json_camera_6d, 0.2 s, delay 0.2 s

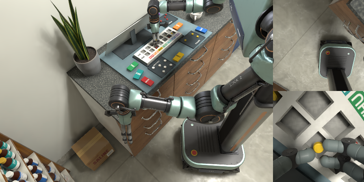R 126 -331 1280, 12 60 79, 6 79 -61, 7, tips 0 -13 129, 12 13 131, -12 9 130. L -30 153 869, 13 56 82, 9 -83 55, 126, tips 0 75 145, 12 -74 147, -12 -74 147. Base. Camera 918, -13 -56 -82
{"right": {"position": [0.126, -0.331, 1.280], "rotation": [0.990, -0.127, -0.059, 0.064, 0.788, -0.613], "gripper": 0.007, "thumb": [0.000, -0.013, 0.129], "index": [0.012, 0.013, 0.131], "middle": [-0.012, 0.009, 0.130]}, "left": {"position": [-0.030, 0.153, 0.869], "rotation": [-0.988, -0.002, 0.157, 0.089, -0.828, 0.553], "gripper": 0.126, "thumb": [0.000, 0.075, 0.145], "index": [0.012, -0.074, 0.147], "middle": [-0.012, -0.074, 0.147]}, "base": [0.000, 0.000, 0.000]}

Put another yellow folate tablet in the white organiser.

{"right": {"position": [0.132, -0.339, 1.269], "rotation": [0.990, -0.130, -0.058, 0.068, 0.787, -0.613], "gripper": 0.016, "thumb": [0.000, -0.017, 0.129], "index": [0.012, 0.016, 0.131], "middle": [-0.012, 0.015, 0.130]}, "left": {"position": [-0.030, 0.153, 0.869], "rotation": [-0.988, -0.002, 0.157, 0.089, -0.828, 0.553], "gripper": 0.126, "thumb": [0.000, 0.075, 0.145], "index": [0.012, -0.074, 0.147], "middle": [-0.012, -0.074, 0.147]}, "base": [0.000, 0.000, 0.000]}
